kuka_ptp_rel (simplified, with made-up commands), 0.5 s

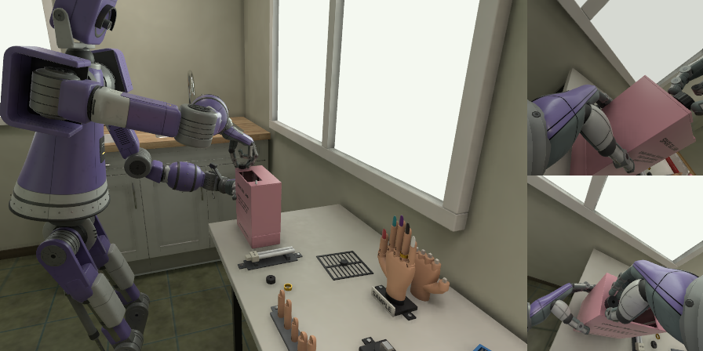R joints 85 5 -88 93 37 -93 92, 466 100 239, 0 0 -100, 100 -10 0, 23, tips 15 27 125, 24 65 126, 7 65 125, -10 40 66. L joints 20 9 5 65 106 -53 -20, 493 111 113, 15 -98 -8, -99 -15 0, 96, tips 15 13 122, 21 -105 124, 4 -100 126, -12 -101 123. Torso joints 525. Base. Camera 336 -1073 607, 16 93 -33, 99 -17 0

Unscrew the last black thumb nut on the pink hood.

R: PTP_REL {A1 1.94, A2 8.41, A3 -1.52, A4 4.47, A5 5.93, A6 20.47, A7 -25.26}
R: GRIP(5.5)
R: SET_thumb({thumb_x 0.2, thumb_y 4.7, thumb_z -1.2})
R: SET_index({index_x -0.7, index_y -5.1, index_z -0.5})
R: SET_middle({middle_x 0.0, middle_y -5.6, middle_z 0.1})
R: SET_ring({ring_x 0.0, ring_y 0.0, ring_z -1.1})
L: PTP_REL {A1 -0.02, A2 -0.02, A3 0.01, A4 -0.13, A5 0.02, A6 -0.02, A7 -0.09}
L: GRIP(85.2)
